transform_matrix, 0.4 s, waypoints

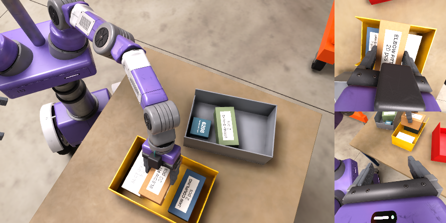R 445 -46 336, 13 75 -65, 99 -13 5, 94. L 687 312 179, 36 -17 -92, -70 -70 -14, 72. Camera 857 296 946, -42 12 -90, 32 95 -3
right matrix: 0.046 0.990 0.134 0.445 0.653 -0.131 0.746 -0.046 0.756 0.053 -0.653 0.336; gripper: 0.094
left matrix: 0.616 -0.702 0.357 0.687 -0.696 -0.697 -0.172 0.312 0.369 -0.143 -0.918 0.179; gripper: 0.072

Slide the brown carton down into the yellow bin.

right matrix: 0.046 0.990 0.134 0.445 0.653 -0.131 0.746 -0.046 0.756 0.053 -0.652 0.336
left matrix: 0.616 -0.701 0.359 0.691 -0.695 -0.699 -0.171 0.314 0.371 -0.144 -0.917 0.119; gripper: 0.062
